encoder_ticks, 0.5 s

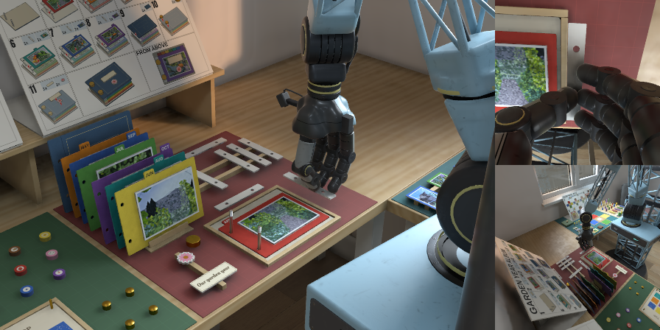R joints -20 19 -35 138 23 28 50, 473 -81 55, 0 0 -100, 11 -99 0, 0, tips 0 -11 176, 30 7 178, 0 8 178, -30 7 178. Torso joints 360. Camera -335 735 747, 68 -54 -50, -62 -78 0
1820,2262,1654,3619,2315,2367,2611,0,0,-11,176,30,7,178,0,8,178,-30,7,178,360

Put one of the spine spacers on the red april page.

1740,2178,1773,3654,2163,2375,2935,0,0,-2,172,30,2,176,0,2,176,-30,2,176,360
